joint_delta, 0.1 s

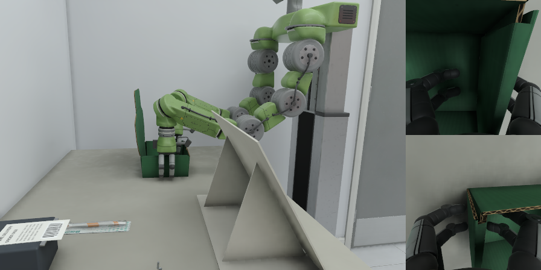R joints -12 -4 47 70 140 132 58, 524 -66 13, 11 17 -98, 1 99 17, 36, tips 18 -19 131, 18 33 132, -18 30 131, -18 -18 131. L joints -5 14 28 69 122 143 37, 562 164 1, 2 2 -100, 3 100 2, 44, tips 18 30 130, 18 -30 130, -18 -30 130, -18 30 131. Torso joints 630. Base. Camera 605 1213 364, -16 -97 -20, -99 16 1

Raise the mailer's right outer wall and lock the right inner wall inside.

R501503493498505492503499t500501500i500499500m500499500r500500500 L491497478500505472522516i500485508m500490506r500500499 T499 B500500500
